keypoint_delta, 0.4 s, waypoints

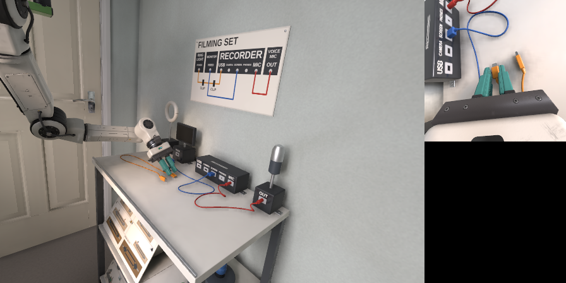R -136 358 802, 62 73 -29, -67 31 -67, 18. Base. Camera 383, 3 25 97, 99 -12 0

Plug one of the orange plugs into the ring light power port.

R524501524461521462458497459 B500500500
